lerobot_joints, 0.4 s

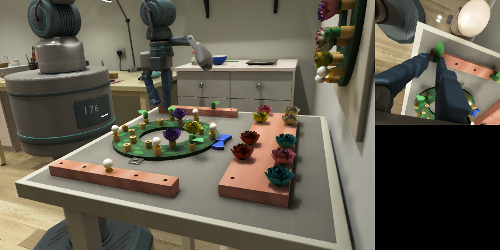R joints -4 31 128 -1 21 82, 446 28 831, 0 0 -100, 98 22 0, 18. Torso joints 165. Camera 942 -617 1024, -52 80 -31, 84 53 -5
{"j1.pos": -4.0, "j2.pos": 31.2, "j3.pos": 128.1, "j4.pos": -0.7, "j5.pos": 20.5, "j6.pos": 81.9, "grip.pos": 20, "t1.pos": 164.6}

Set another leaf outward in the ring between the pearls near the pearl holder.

{"j1.pos": -4.0, "j2.pos": 31.3, "j3.pos": 128.2, "j4.pos": -0.7, "j5.pos": 20.3, "j6.pos": 82.0, "grip.pos": 9, "t1.pos": 164.5}
